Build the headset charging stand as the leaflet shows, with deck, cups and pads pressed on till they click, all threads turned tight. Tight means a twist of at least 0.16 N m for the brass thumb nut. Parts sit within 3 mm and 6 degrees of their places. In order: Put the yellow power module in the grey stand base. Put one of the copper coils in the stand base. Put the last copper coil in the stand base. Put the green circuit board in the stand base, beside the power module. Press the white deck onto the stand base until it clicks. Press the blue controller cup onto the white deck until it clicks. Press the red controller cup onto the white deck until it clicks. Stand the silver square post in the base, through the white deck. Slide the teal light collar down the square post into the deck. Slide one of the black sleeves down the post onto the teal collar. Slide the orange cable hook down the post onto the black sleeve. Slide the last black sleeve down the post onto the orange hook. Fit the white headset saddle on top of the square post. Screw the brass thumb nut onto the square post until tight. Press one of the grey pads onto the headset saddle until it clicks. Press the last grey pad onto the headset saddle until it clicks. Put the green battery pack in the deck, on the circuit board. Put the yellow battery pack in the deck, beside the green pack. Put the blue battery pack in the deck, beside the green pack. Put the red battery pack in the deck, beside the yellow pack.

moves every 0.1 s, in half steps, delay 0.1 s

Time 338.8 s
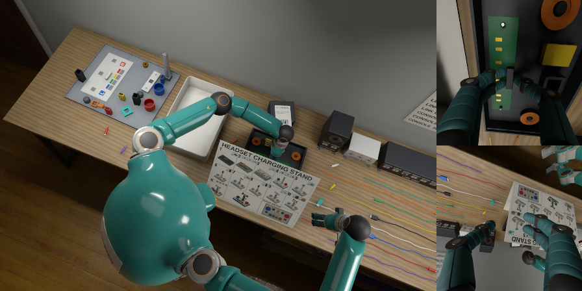C565 R612789320500594534400500499046t500468645i512531647m488531646e574746238 L586864409498600496535504594012t500515645i512487647m488486647e519783429

Li500497500m500497500
hold
L500492500
L499476502t500501500i500499500
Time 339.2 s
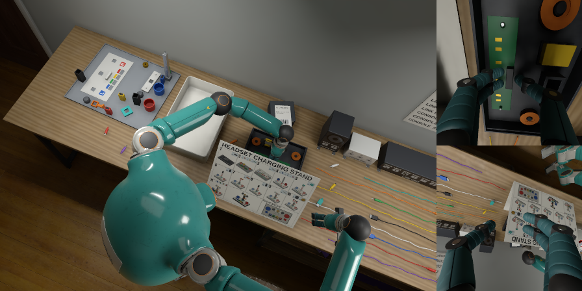C565 R612789320500594534400500499046t500468645i512531647m488531646e574746238 L586863409498600496535504594017t500518645i512483647m488483647e519782429

L492460507500496500500
L476450519500490500500
L456442536500480500500
L433440553502470501500
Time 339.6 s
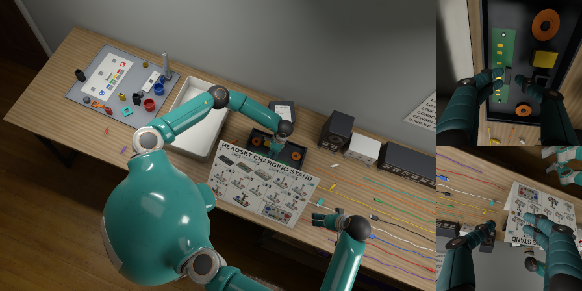C565 R612789320500594534400500499046t500468645i512531647m488531646e574746238 L581853413498600496527504596018t500518645i512483647m488483647e513775436

L419442563502466501500
L415440566502464501500e414444563
L415440566502464501500
L415442566504464502500
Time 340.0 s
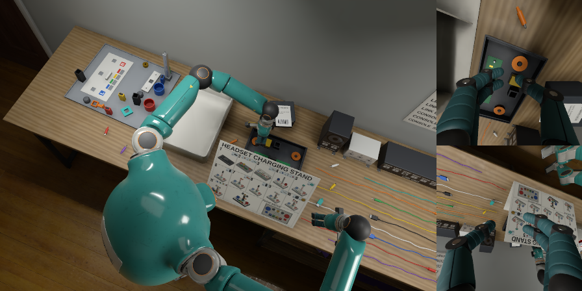C565 R612789320500594534400500499046t500468645i512531647m488531646e574746238 L563840427500600498501502600018t500518645i512483647m488483647e495763450

L416444564502464501500
L419446563503466499500
L434470551502472501500
L461506531502484501500
